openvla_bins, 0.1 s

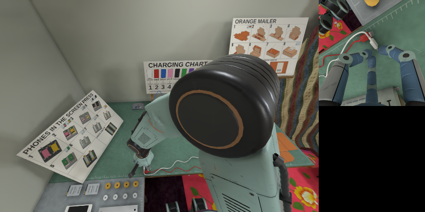R -75 308 605, -1 70 71, -54 -60 59, 12, tips 0 -8 147, 20 11 147, -9 5 147. Base. Camera 695, 0 -71 -71

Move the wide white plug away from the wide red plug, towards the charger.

128 132 131 126 125 125 19 128 128 128 128 128 128 128 128 128 128 128 128
